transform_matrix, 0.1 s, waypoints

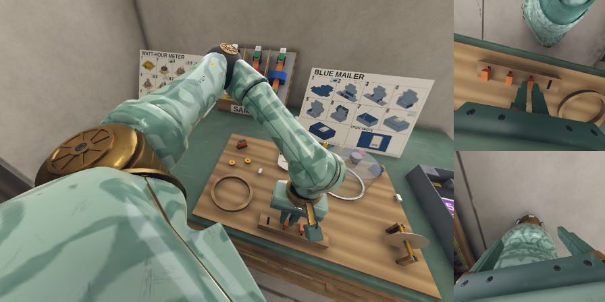R 167 -253 440, -1 0 -100, -63 -78 0, 110. L 353 154 924, 0 0 -100, -64 77 0, 11. Base. Head 58 44. Camera 113 70 1368, 38 61 -69, 85 -52 0
right matrix: 0.778 -0.629 -0.009 0.167 -0.629 -0.778 0.003 -0.253 -0.009 0.004 -1.000 0.440; gripper: 0.110
left matrix: -0.766 -0.643 -0.002 0.353 -0.643 0.766 -0.005 0.154 0.005 -0.002 -1.000 0.924; gripper: 0.011
base: 0.000 0.000 0.000
head: 1.019 0.767

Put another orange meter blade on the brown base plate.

right matrix: 0.778 -0.629 -0.009 0.168 -0.629 -0.778 0.003 -0.254 -0.009 0.004 -1.000 0.440
left matrix: -0.765 -0.644 -0.001 0.352 -0.644 0.765 -0.003 0.155 0.003 -0.002 -1.000 0.931; gripper: 0.000
head: 1.016 0.767
